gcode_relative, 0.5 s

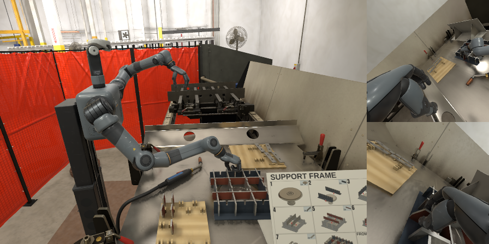R 713 -229 72, 13 0 -99, 94 -32 12, 6, tips 23 31 124, 25 63 124, 6 44 74, -13 40 66. L 515 241 485, 0 -1 -100, -92 39 0, 45, tips 17 -16 123, 26 -78 125, 6 -77 125, -15 -78 121. Base. Camera 316 -1128 714, 14 93 -34, 98 -17 -5

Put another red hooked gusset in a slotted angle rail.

T1 G91 G1 X-0.6 Y-0.7 Z16.8 A0.0 B0.0 C0.0 S3.4
